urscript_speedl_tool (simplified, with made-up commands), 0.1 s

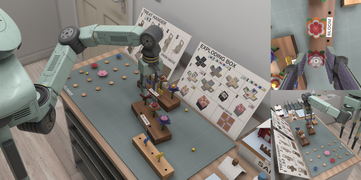R 66 796 946, 1 100 0, -91 1 -42, 38. Base. Camera 955, 1 65 76, 100 -1 0

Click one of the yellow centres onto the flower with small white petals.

speedl(in_tool([-0.066, 0.002, 0.011, 0.00, 0.00, 0.00]), a=5)
rq_move(174)
set_base([0.000, 0.000, 0.00])
